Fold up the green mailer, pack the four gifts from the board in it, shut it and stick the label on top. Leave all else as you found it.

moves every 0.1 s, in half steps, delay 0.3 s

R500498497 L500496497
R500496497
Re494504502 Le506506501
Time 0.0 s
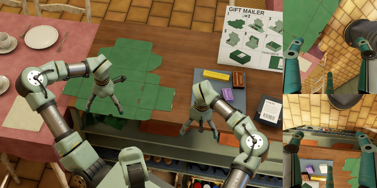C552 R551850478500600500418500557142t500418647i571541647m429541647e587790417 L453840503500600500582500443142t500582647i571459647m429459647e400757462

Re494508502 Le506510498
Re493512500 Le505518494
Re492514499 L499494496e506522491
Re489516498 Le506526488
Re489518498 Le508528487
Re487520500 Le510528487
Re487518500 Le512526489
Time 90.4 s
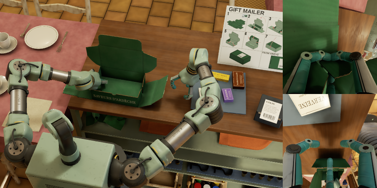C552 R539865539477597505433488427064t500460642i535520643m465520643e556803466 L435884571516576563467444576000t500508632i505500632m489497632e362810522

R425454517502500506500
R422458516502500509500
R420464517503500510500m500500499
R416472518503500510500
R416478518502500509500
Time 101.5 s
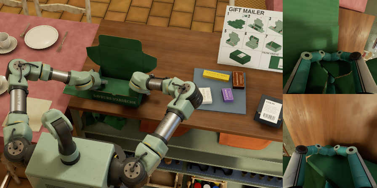C552 R495880560510580559435550443006t500488629i502499630m483510632e538804484 L435883571516576563467444576000t500508632i505500632m489497632e363810522

R498554501
Ri497504499m503499498
R501550502t500506496i489500492m511494493
Rt500512491i482497484m518490486
Rt500512492i482498486m516492488
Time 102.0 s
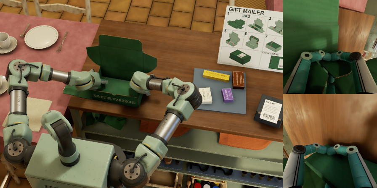C552 R495882560508582557434547441011t500483631i504497630m484509632e537805484 L435883571516575564467444576000t500508632i505500632m489497632e363811522

Rt500507497i486501492m510496494
Rt500509496i483500490m512495493
Rt500513493i478496483m517492488
Lm522509481
R508544501t500511494i481497487m513494491 Lt500487490i485506485m519507485
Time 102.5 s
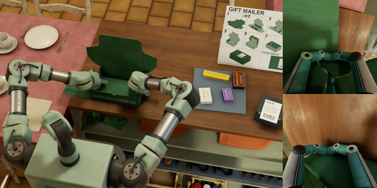C552 R494883560510582556434548442009t500485629i505495629m486506629e536805485 L435883571516575564467444576000t500508632i505500632m489497632e363811522

R508546501t500509496i483498490m511495494 Lt500489492i487505488m517506488
Rt500508497i484499491m509496495 L498518501494500499500t500491494i488504490m515505490
Rt500507497i486500492m508497496 L497512502484500502500i490504491m514504491
Rt500507497i486500493m507498497 L497504502475498506500t500492495i490503492m513503492
L498500504470498507500i491503492m512503492
Rt500507498i487500494 L502494503472498509500t500493496i491503493
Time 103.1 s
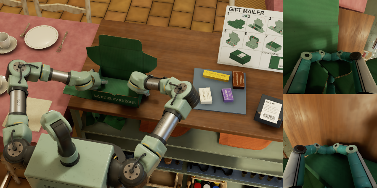C552 R494883560511582556434548443009t500485630i505495630m486506629e535805486 L435884571516577562467445577000t500508632i505500632m489497632e364810522

Rm506499498 L505490504473500508500m511503493
L505490504479500506500i491503493
Rt500506497
Rt500507497
R508542501 L503500500498500501500t500494496
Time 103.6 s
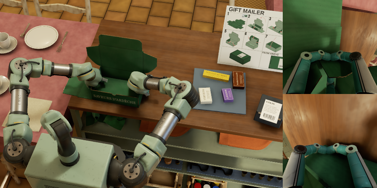C552 R494883560511582556434548442009t500485631i505495631m486506629e535805486 L435883571511588546469459586001t500508632i506499632m489496632e367807522

hold
hold
R508526501 Lm510504494
R506512501 Li491503494
R504498502
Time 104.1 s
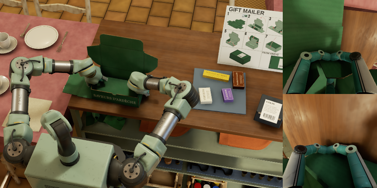C552 R494883560512582556434548443008t500485631i505495632m487506629e535805486 L435882571510590543469462587001t500508632i506499632m489496632e367807522

R502486503
R501484502t500507496
Ri486499492m506497497
Rm507496496
Rt500507495
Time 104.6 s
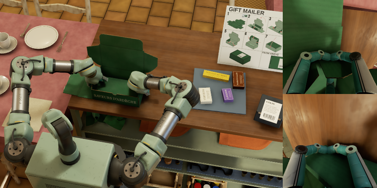C552 R495883561512582556434549443008t500486633i505496633m487507630e535805485 L435883571510590543469462587001t500508632i506498632m490496632e367807522

L499500498
Rt500508495
B501496500
B503484500
Rm507495495 B506468500
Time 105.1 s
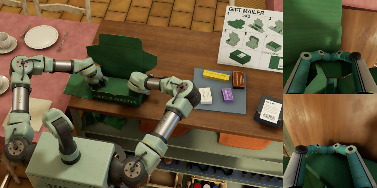C552 R495881561512580558435551444007t500486633i505496633m487507631e536804485 L435882571510590543469462587001t500508632i506498632m490496632e367806522

B508455501
B510448500
Rm508495495 B510448500
B508456500
B505470500
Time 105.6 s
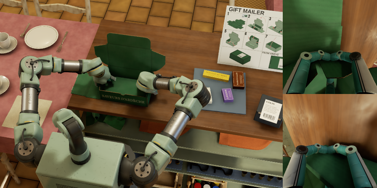C552 R511881561512580558435551443007t500487633i505497633m487507631e553804484 L452882571510590543469462587001t500508632i506498632m490496632e384806522

hold
hold
hold
hold
hold
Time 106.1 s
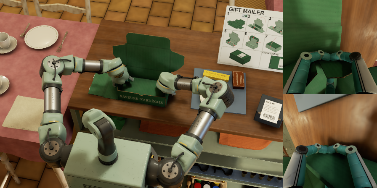C552 R525881560512580558435551443007t500487633i505497634m487507631e566804484 L466882570510590543469462587001t500508632i506498632m490496632e396806521

hold
hold
hold
hold
R498496497500500500500m507494494 L498498497
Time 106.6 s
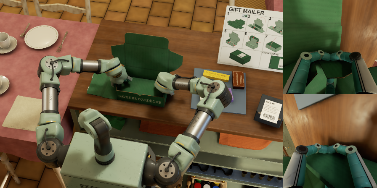C552 R525882561512580558435551443007t500487633i505497634m487507631e566804484 L465882571510590543469462587001t500508632i506498632m490496632e397806521

hold
Rt500506496i491498494m505496496
Rt500502499i497500499m502499499
Rt500499500i501500500m499500500
Rt500498500i502501500m498501500
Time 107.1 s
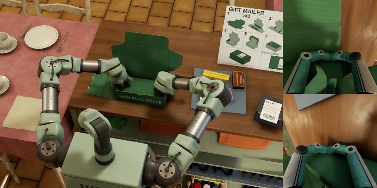C552 R524881561513581557435550443007t500487634i505497634m487507631e565804485 L465882570510590543469462587001t500508632i506498632m490496632e397806521

Rt500497499i503502499m497501499
Rt500496499i504503499m497502499
Rt500488500i518514498m489506500
Rt500486500i522517497m485509503
Rt500491500i517516498m485508503 L499496498m510505493
Rt500498499i505507500m489506502
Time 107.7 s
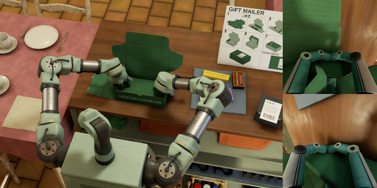C552 R524881561512581558435550443018t500481633i510499633m482511632e566804484 L465882570510590543469462587001t500508632i506498632m490496632e397806521

Ri498501501m494504501
Rm498502501
Rt500501500m501500501
Rm503499501
Rm504498500
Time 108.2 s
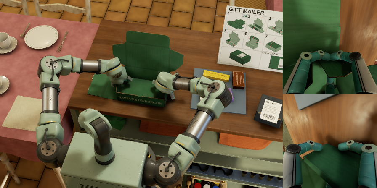C552 R524881560512580558435550443052t500471633i527515632m464520635e566804484 L465882570510590543469462587001t500508632i506498632m490495633e397806521

Rm505498500
Rm506497499
Rm506497499
Rm506497499
hold
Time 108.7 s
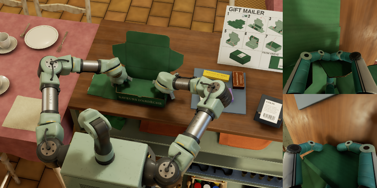C552 R524881560512581558435550443048t500472633i525514632m466520636e566804484 L465882571510590543469462587001t500508632i506498632m490495633e397806521

R500496497497500500500m505498498
R500486493488496501500
R499476486480496503500m504498498
R498462477469496506500
R496456471462500506500
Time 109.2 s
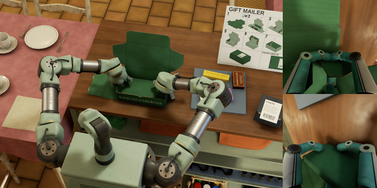C552 R524881560512581558435550443045t500472633i525514632m470517635e566804484 L465882570510590543469462587001t500508632i506498632m490495633e397806521

R493450470459500506500
R493450470458500507500
R492448473458500507500
R492448473457500510500m501500500
R494446475457500510500
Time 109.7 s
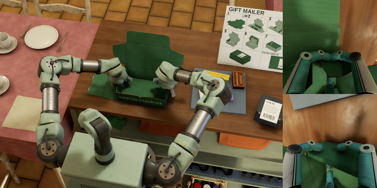C552 R524874556508592538434533432043t500472633i525514632m472516634e563796483 L465882570510590543469462587001t500508632i506498632m490495633e397806521

R492450476462500509500m500500501
R494464482472500506500i499500500m499500500
Rm500499498
hold
Rm500500499
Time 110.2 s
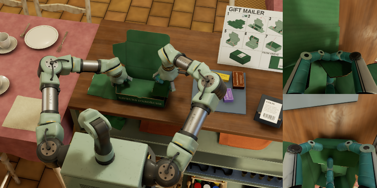C552 R522864550502600509433508426043t500472633i525514632m473516634e557792485 L465882571510590543469462587001t500508632i506498632m490495632e397806521

hold
hold
R499498498
hold
R498496497
R499496496
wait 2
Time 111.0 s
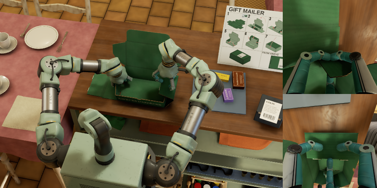C552 R522863549501600505433504426042t500472633i524514632m473515632e556792486 L465882571510590543469462587001t500508632i506498632m490495632e397806521

hold
R487472490502494499500t500495501i505503503m495503506 Lt500493494i489504491m512506491
R472450479503486498500t500492506i511507511m489506514 Lt500488490i484508485m518510485
R448450461506472495500t500489509i510506510m489506513 Lt500485488i481509481m521511481
R430470447508462494500m496502505 Li480510481m521512481
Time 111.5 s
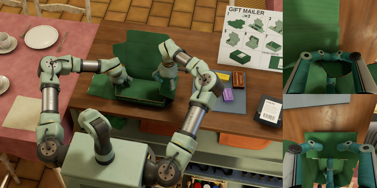C552 R522862549501600505433505426044t500471633i525514633m472516634e557791485 L465882571510590543469462587001t500508632i506498632m490495632e397806521

R420492440508456494500t500496504m501499499
R414500439508454494500t500497503
R414504439510454493500t500500499
R416508438510456493500t500499499
R427528447508462494500 L500504497500498500500
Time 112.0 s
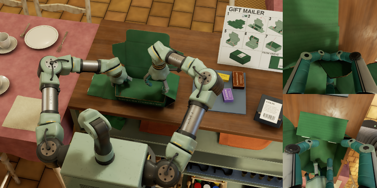C552 R509857540503599511454511412066t500460644i535520643m464520644e555784483 L465882570510590543469462587000t500507632i505498632m490495632e397806521

R442554456505470496500e473514520 L501508494
R466576475503480498500e480534527 L501514492500496500500
R485580494 L503516490
R501562514
R507536530 L501510494
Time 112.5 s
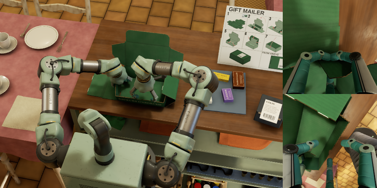C552 R494864530504598517479518404066t500459643i535520643m464520644e550784486 L465883570509590543468462587000t500507632i505499632m490496632e397807521

R510512540 Lm522511481
R510500540 L500506497502500499500
R507498530 L500506497510500497500
Rm500499499 L502506496520502493500
L502506496530502490500
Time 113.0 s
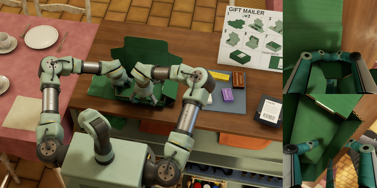C552 R495872535504598517480518404066t500459643i535521643m464521644e549790489 L465884569509590543467462586000t500507632i505499632m490496632e397807522

Rm500499499 L502506496533502490500
Rt500500501 L501512494528502491500
L502518496521502494500
Rm500498500 L502520496512502496500
R500494497 L502522496
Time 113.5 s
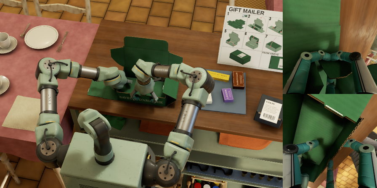C552 R496872538504598517480518404066t500459643i535521643m465521643e548791489 L465884570514580559465448578000t500508632i505499632m490496632e394809521

R499478488 L502522496506500498500
R497456480
R500426480498504501500
R513408490497508502500m500501500
R540414507494518505500
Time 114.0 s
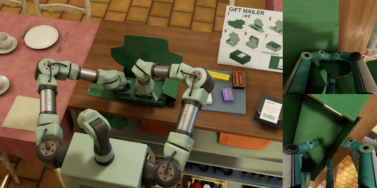C552 R495870536504598518480518404066t500459643i535521643m465520643e548789489 L465884570515578561465446577000t500508632i505499632m489496632e393810521

R568438521492528509500
R588466531488536511500
R599484535486540515500
R600494537486542515500
R602496536486542515500
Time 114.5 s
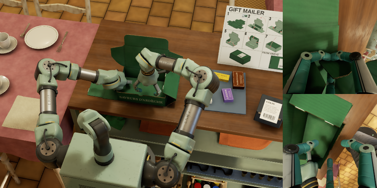C552 R502856537502599514469514406066t500459643i535521643m465520643e552782484 L465884570515578561465447577000t500508632i505499632m489496632e394810521

R608498534488540514500
R614502529488536514500
R623506517491528514500
R629510505495520514500
R632514493498512514500
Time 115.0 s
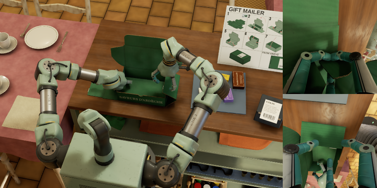C552 R525855545493600504441499420066t500459643i535521643m465520643e563788480 L465884570515578561465446577000t500508632i505499632m489496632e393810521

R626516488502506513500
R590512487
hold
R513502498
hold
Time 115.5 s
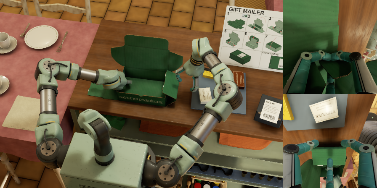C552 R550857544484599504434492426066t500459643i535521643m465520643e575794473 L465884570515578561465446577000t500508632i505499632m490496632e393810521

hold
hold
R510520503502498509500 L500522497509498498500
R518544507502496516500 L500522497512496496500
R519566508502496519500
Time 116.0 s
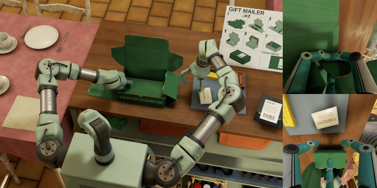C552 R552858544484599504434492425066t500459643i535521643m465520643e576795472 L466884570515578561465446577000t500508632i505499632m490496632e393810521

R508572507502498516500
R496574505504498512500
R485570504503500510500
R471552504504500512500
R453528508504500515500
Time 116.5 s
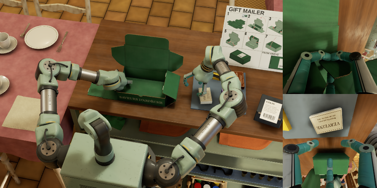C552 R554869545473596505437486424066t500459643i535521643m465521643e579804473 L466883570514577562463445575000t500508632i505499632m490496632e394810521

R440502510502500513500
R431486512501500512500
R427476513
R428470511501500504500m499500501
R436462511
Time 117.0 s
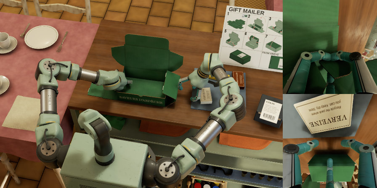C552 R545875547465593507438482424066t500459643i535521643m465520642e579810475 L466883570514577562463445575000t500508632i505499632m490496632e394810521

R440452510e468470521
R440458510500500497500
R433474511500500493500
R430496513498500487500m497502501
R430514517496500481500
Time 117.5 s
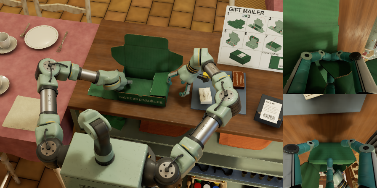C552 R533869549463593507438481424065t500459643i535521643m466520643e575807477 L466883570515577562463445575000t500508632i505499632m490496632e394810521

R451514512497500482500m499501500
R473510508
Rt500500499m501500499
hold
hold
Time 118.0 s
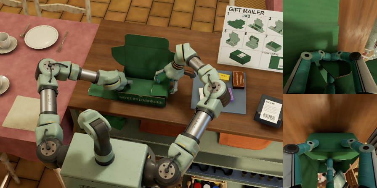C552 R521869552472596505437486424067t500459643i535520643m464521644e565803484 L466883570515577562463446575000t500508632i505499632m490496632e394810521

hold
R499498498
R499500498t500503498i496498495m504498495
R500510500500500493500t500506493i496498494m504497494
R500524500499500486500i496498494m504497494
R501528504508500481500i496498494m499500500
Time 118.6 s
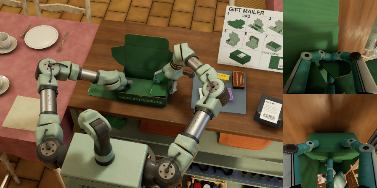C552 R520869552473596505437487424066t500459642i535520643m465521643e564802485 L466883570514577563463445575000t500508632i505499632m490496632e394810521

R503526508520500480500t500502498i495498495
R504522512530500483500i495498497
R505520514534502485500t500502498i495498499
R505518516535502484500t500503498i496498500
R505516516535502484500t500504498i495497500
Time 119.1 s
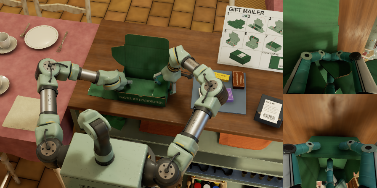C552 R521874554484598513436500423054t500466635i528516633m467519639e564802485 L466883570515577563463445575000t500508632i505499632m490496632e394810521

R505512516535502484500i495497500
R506510515536504485500i500501499
R506508515536504485500t500501500
R505508516536504485500t500501500
R506508515536504485500t500502500e495500504
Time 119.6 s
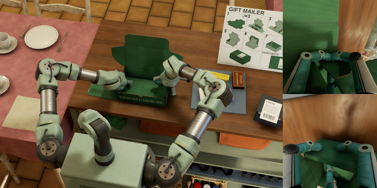C552 R523877558496593537436526428048t500470633i524513633m467519639e566800483 L466883570514577563463445575000t500508632i505499632m490496632e394810521

R506506515532504486500t500500501i496498499m506496499
R506504511524504489500i495497498m508496498
R505504506512504493500t500499500m507496498
R504504502t500501499i497498499m505497498
R507504500t500502498i497498499m505497497
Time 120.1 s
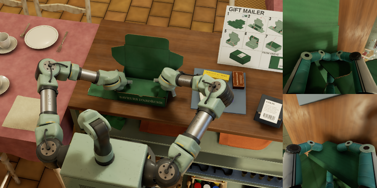C552 R524878562506581558438549438045t500471633i522513631m469518638e566800483 L466883570514577563463445575000t500508632i505499632m490496632e394810521

R510502497i497498499m505497497
R513502498t500505498i495497498m508495493
Ri495497499
R506500498t500505498i495497498m507496494
Rt500506499i494497498m508495495
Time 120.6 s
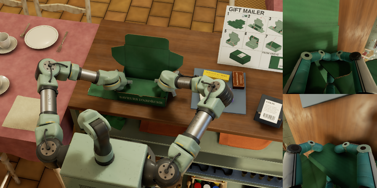C552 R525879562508580560438551440037t500472631i518510630m473516636e566801483 L466883570515577563463445575000t500508632i505499632m490496632e394810521

Rt500505499i494497498m508495495
Rt500505499i495497498m508495496
Rt500505499i495497499m508495496
Rt500505499i495497499m508495496
Rt500505499i495497499m509495496
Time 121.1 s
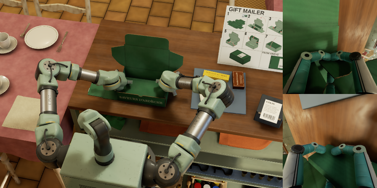C552 R526879562508580560438551440018t500482629i509506627m481511630e567801482 L466883570515577563463445575000t500508632i505499632m490496632e394810521

Rt500506499i494497498m509495496
Rt500506499i493497497m511494495
Rt500505499i492497496m512493494
Rt500503499i493497496m510494494
Rt500499501i498500500m505497498
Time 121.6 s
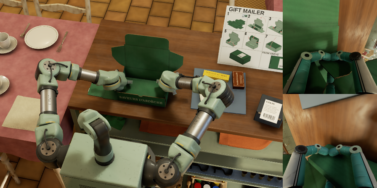C552 R526879561508580560438551440007t500490628i506502627m484509630e567801482 L466883570515577563463445575000t500508632i505499632m490496632e394810521

Rt500495503i502503503m500500501
hold
Rt500499501i499501500m504497498
Rt500507495i490495492m512492491
Rt500512492i486492487m517489486
Rm517490486
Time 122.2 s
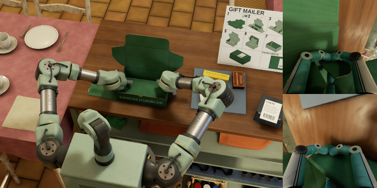C552 R526879561508580560438551440012t500486631i507504630m484510632e567801482 L466883570515577563464445575000t500508632i505499632m490496632e394810521

R503504500t500508496i487494491m517491489
R503514500t500510494i484493487m519489486
R503524500t500510493m520489485
R501534502i483492486
R501542502
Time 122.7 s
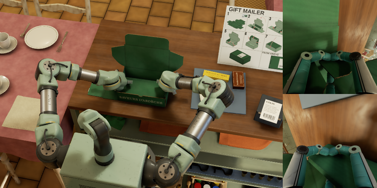C552 R526879561508580560438551440006t500491629i506501629m485508631e567801483 L466883570515577563463445575000t500508632i505499632m490496632e394810521

R501550502
R501552502
hold
R504540502m520491487
R504522502e498510504
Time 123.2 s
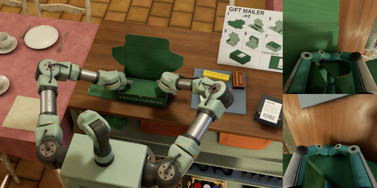C552 R526880561507579560438551441006t500490629i506500629m484507630e567803483 L466883570515577563463445575000t500508632i505499632m490496632e394811522

R507506502e500500500
R507490502e502490496
R507486502e502490496
R504486502
Ri483494484
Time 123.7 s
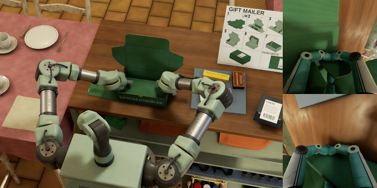C552 R526881561507581559437549440007t500489629i506499629m484506629e567803483 L466883570515577563463446575000t500508632i505499632m490496632e394811522

Rt500511491
Rm520490485
R504496499
hold
hold
